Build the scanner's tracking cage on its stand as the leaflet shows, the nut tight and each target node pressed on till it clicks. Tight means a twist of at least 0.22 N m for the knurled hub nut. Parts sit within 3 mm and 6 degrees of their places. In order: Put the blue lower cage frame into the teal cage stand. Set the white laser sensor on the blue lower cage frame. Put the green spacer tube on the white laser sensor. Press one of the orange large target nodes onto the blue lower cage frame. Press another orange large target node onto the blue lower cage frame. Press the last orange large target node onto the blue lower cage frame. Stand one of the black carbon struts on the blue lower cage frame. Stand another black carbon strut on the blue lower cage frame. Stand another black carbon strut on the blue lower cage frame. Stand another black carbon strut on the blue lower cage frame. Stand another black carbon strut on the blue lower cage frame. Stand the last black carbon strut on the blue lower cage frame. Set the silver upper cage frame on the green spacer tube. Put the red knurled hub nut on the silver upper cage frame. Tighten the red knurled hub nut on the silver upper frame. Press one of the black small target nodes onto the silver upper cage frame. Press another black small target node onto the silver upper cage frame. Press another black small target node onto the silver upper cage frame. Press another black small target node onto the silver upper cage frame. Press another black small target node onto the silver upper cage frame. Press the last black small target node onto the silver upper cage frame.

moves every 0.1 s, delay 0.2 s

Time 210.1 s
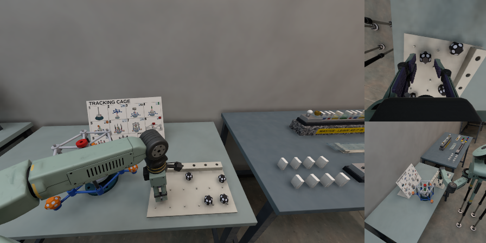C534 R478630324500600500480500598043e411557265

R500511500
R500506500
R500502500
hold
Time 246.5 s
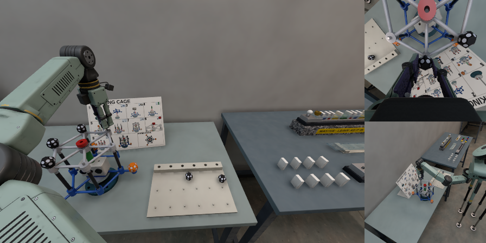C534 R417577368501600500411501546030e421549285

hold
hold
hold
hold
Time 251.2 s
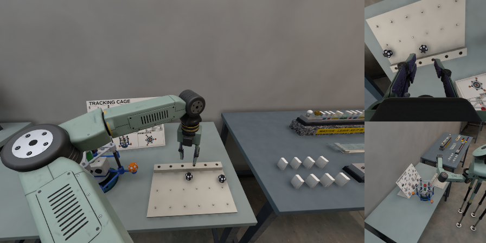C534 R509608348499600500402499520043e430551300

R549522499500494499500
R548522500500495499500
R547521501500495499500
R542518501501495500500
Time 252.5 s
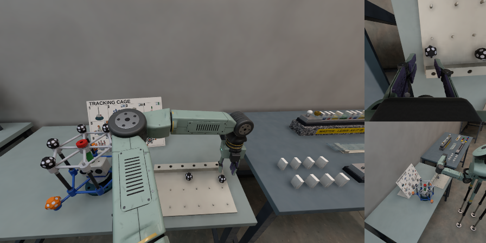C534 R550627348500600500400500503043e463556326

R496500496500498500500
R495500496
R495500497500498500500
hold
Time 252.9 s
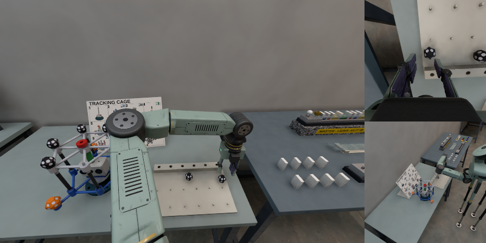C534 R549627347500600500400500501043e462556325

hold
hold
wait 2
R499502499500499500500
R498505497500496500500
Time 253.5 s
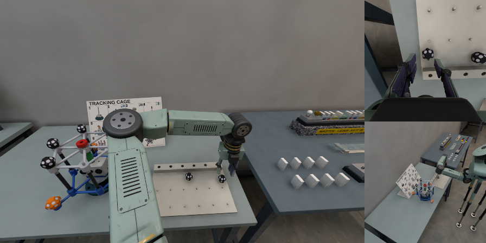C534 R548627347500600500400500500043e461556325

R496510496500493500500
R496514495500492500500
R497517496
R498517498
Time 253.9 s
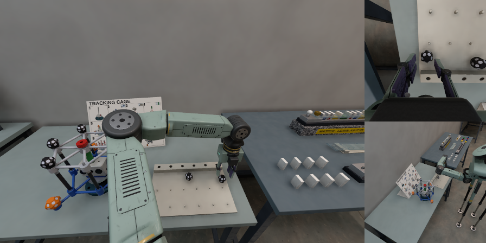C534 R547630345500600500400500492043e460556324

R499513499
R500509500
hold
hold
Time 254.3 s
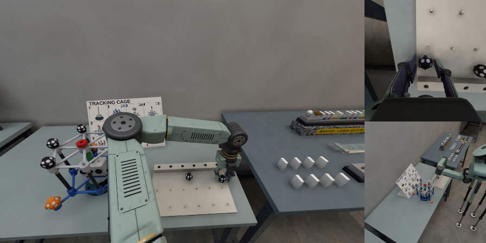C534 R546636344500600500401500490043e459559325

R500500500500500499460
R500500500500500499460
R500500500500500500460
R500500500500500500461
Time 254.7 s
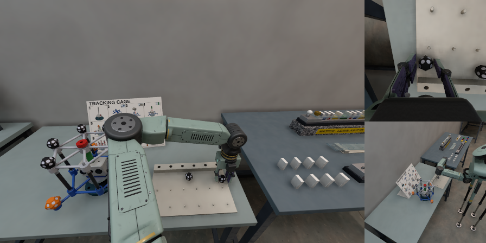C534 R546637345501600500401501490042e459559325

hold
hold
hold
hold
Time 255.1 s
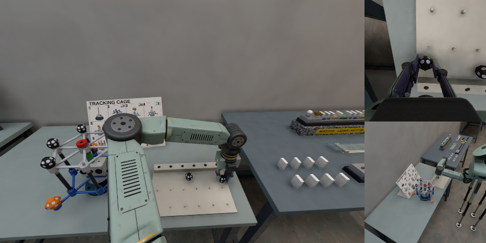C534 R546637345501600500401501490031e459559325

hold
hold
R499494500
R496487499
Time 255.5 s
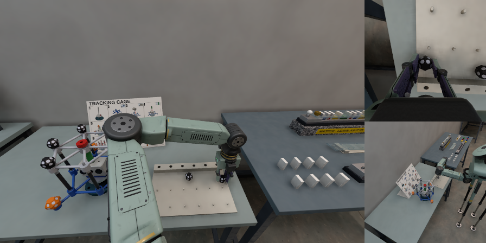C534 R546637345501600500401501490030e459559325

R486480497
R474477496500501501500
R461475494500503501500e465491476
R454474493500504500500
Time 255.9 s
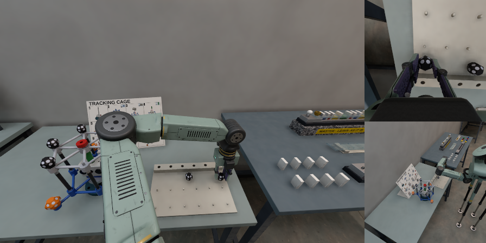C534 R542631344501600500400501490030e456557323

R452476492499505500500
R451476492499507501500
R451477492499507501500
R449477492499507501500
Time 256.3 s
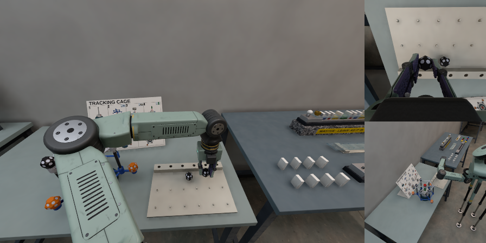C534 R522620341501600501400501497030e439552310

R448478491499508500500
R449479492500508500500
R450479492500507501500e475507460
R449479492499507501500
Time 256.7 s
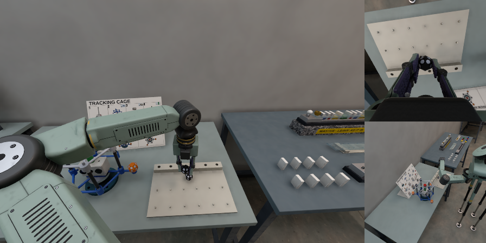C534 R500610337501600501400501508030e424552292

R448479492499507501500
R448479492499507500500
R450479492499507500500e489498460
R449479492500507501500e494490459
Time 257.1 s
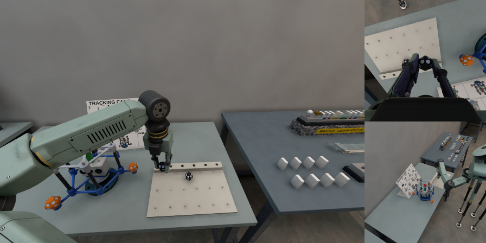C534 R478601333501600501402501519030e414555274

R448479492500507501500e496492462
R449479492500508501500e499488463
R449480492500507501500e500491467
R448479491500507501500e501495475
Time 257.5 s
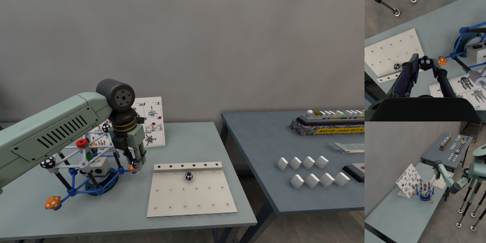C534 R456591330501600500404501529030e410554257

R448480491499507500500e504490475
R451481493499507500500e505488480
R457483494500506501500
R463486494500505501500
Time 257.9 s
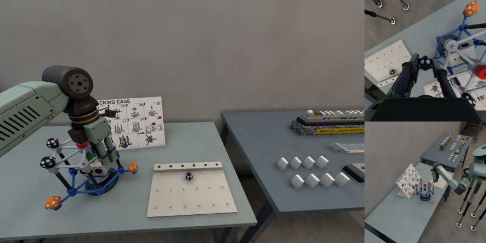C534 R434583326501600500408501539030e411550244

R474492496500504501500
R484496498
R493498499
hold
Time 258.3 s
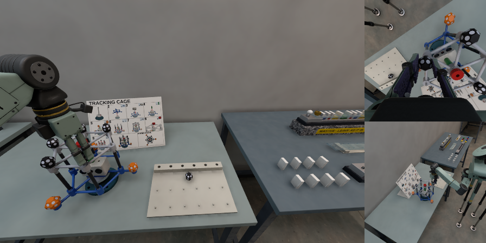C534 R420577323501600500411501546030e412549240

hold
hold
hold
hold
hold
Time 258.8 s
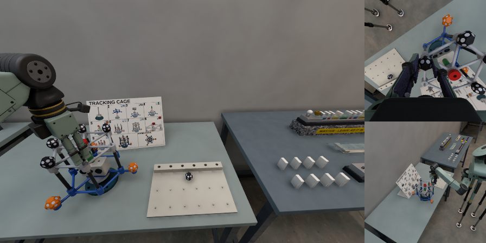C534 R419577323500600500411500546030e412549239

R501503500e501498498
R501506500500501500500e502496496
R501509500e502495494
R500510500e502496494
R500510500e501499495
R500510500
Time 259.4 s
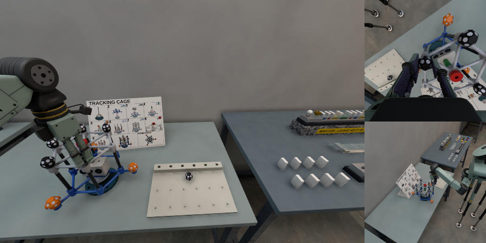C534 R419580323500600500412500547030e412548238

R500509501
R500513501
hold
hold
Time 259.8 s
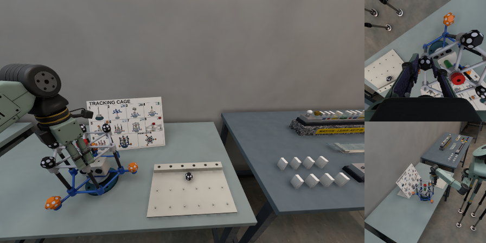C534 R419582323500600500412500547030e412548237

R500507501
R500502501500500500513
R501501501
hold
R500499500
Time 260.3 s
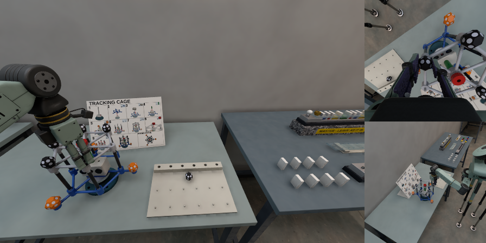C534 R419582323500600500412500547031e412547237

hold
R500493500
R500486500
R502479500
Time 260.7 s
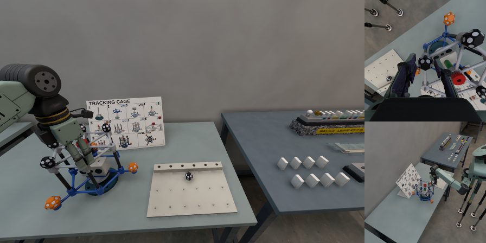C534 R419582323500600500412500547043e412547237

R504477501e502494508
R512483504e500497510
R522492506
R534505509
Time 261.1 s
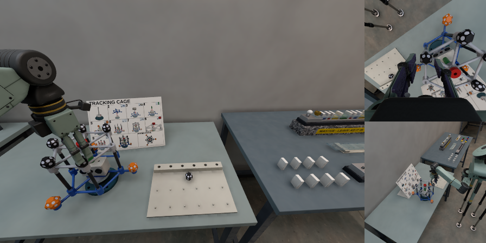C534 R420574323500600500412500547043e413545239

R543515512500499500500
R546521513500497500500e499503519
R545524512500494499500e498506521
R544527512500492499500
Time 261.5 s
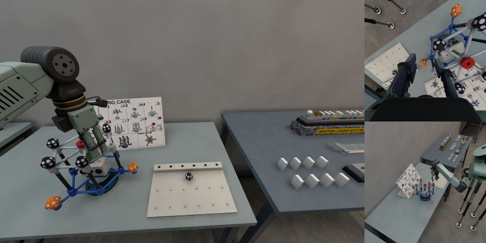C534 R434575327500600500411500546043e414543244

R544528512500490500500
R544529512500488500500e501504527
R544530512500487499500e499512532
R542530512501488499500e501511533
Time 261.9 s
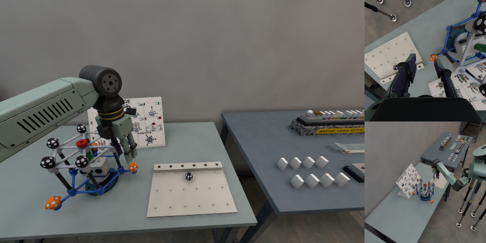C534 R453586333499600500407500536043e414543253

R542530512501489499500e502516537
R543530511500488499500e505515539
R542531512500488499500
R542531512501488500500e514504537
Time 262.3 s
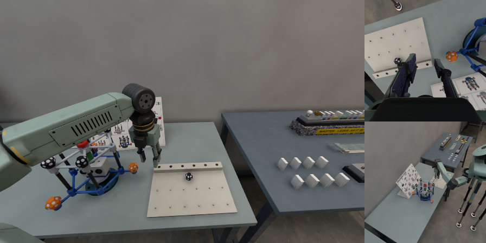C534 R472600338500600500402500518043e415548269

R542531511501488500500e513517541
R541532511501488500500e515520541
R539531511500489499500e518513537
R534525509500491499500e518506530
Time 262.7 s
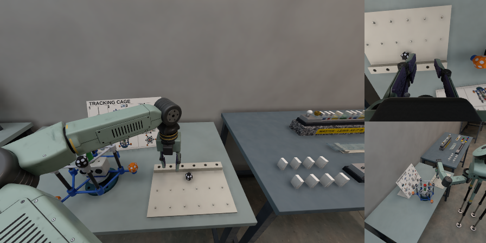C534 R490613343500600500400500500043e420553286

R527520508501492500500e516505524
R518514506501494500500
R511508503
R505504501501499499500
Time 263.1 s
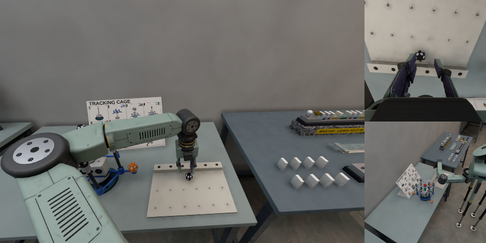C534 R505625347500600500401499485043e428557300

hold
R500500500500500500500
hold
hold
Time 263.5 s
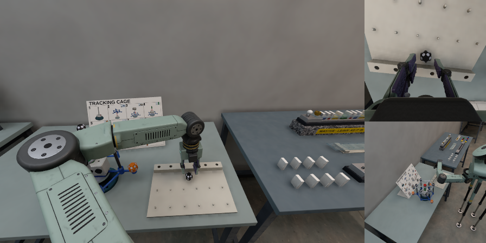C534 R508627348500600500402500482043e430558303

hold
R499505500500499500500
R499511500
R499518499
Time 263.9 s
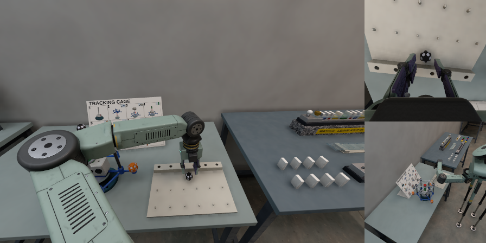C534 R508627348500600500402500482043e430557303

R499521499
R500517500
R500511500
R500505500
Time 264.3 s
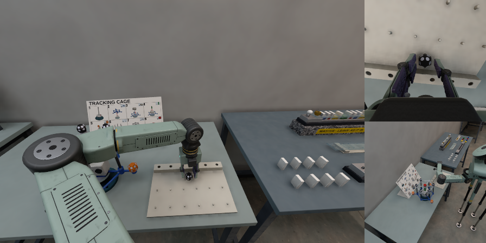C534 R507634347500600500402500482043e430560303

R500502500
hold
R500500500500500500460
R500499500500500500460
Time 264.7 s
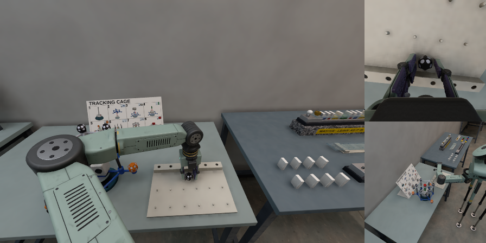C534 R508637347500600500402500482043e430562304

R500499500500500500460
R500500500500499500463
hold
R500500500500500500500
